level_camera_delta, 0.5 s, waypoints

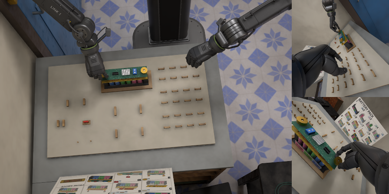R -233 1250 521, 0 100 -1, 26 -1 -97, 2, tips 1 30 104, 25 51 106, 5 38 59, -9 35 52, -18 34 48. L 111 1220 548, -12 98 -13, 96 15 23, 13, tips 12 -21 105, 13 -57 105, 6 -37 62, -8 -34 55, -18 -32 50. Base. Camera 1364, -5 95 32, 100 6 0

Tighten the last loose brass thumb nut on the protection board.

R500500500500500500498t514506497i490493497m500500499r500500500l500500500 L500500500500500500499t500500500i500500500m500500500r500500499l500500500 B500500500
